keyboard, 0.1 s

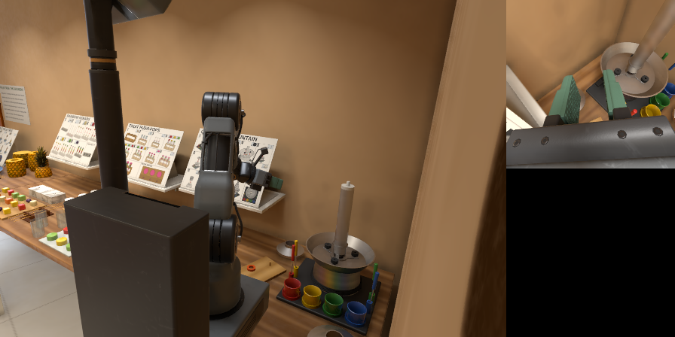R 102 376 1090, 90 36 23, 33 -23 -92, 32. Base. Camera 727, 1 28 96, 100 -4 0

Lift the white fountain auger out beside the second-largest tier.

> d25 r8 s10 i1 e2 j1
